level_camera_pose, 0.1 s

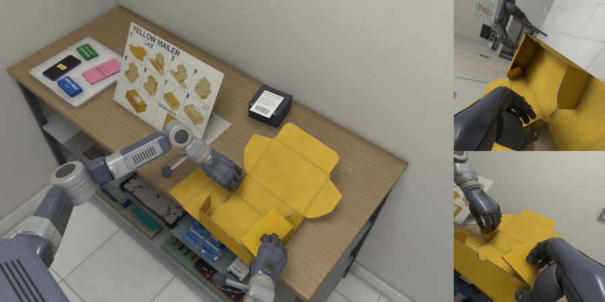R 85 1061 514, -8 82 56, 48 -46 74, 53, tips 15 13 125, 21 80 125, 4 82 125, -12 81 122, -27 83 110. L 0 1074 746, 29 91 30, -72 0 70, 13, tips 15 -31 124, 21 -60 125, 4 -60 125, -12 -60 122, -28 -62 109. Base. Camera 2011, 0 78 63, 100 0 0
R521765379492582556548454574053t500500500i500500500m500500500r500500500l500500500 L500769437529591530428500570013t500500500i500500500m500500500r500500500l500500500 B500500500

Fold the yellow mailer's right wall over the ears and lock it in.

R521767379490583555548456575038m500490499r500501500 L501769438529591530428500570006t500497500i500505500m500505500r500506500l500506500
